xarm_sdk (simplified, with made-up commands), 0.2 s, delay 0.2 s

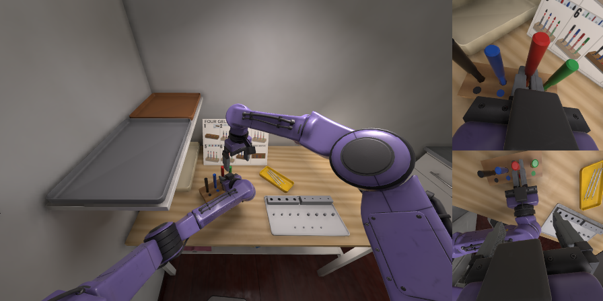R 583 -8 1044, 0 0 -100, 63 -78 0, 94. L 651 61 852, 69 52 -50, 60 -80 0, 11. Base. Camera 135 6 1492, 76 5 -65, 7 -100 0
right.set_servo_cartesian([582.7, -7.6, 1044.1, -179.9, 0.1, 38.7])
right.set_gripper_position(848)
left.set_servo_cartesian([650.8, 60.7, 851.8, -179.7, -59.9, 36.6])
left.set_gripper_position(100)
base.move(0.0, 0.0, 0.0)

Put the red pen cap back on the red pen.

right.set_servo_cartesian([582.5, -7.6, 1044.4, -180.0, 0.1, 38.7])
left.set_servo_cartesian([650.9, 60.8, 832.5, -179.7, -60.0, 36.6])
left.set_gripper_position(0)
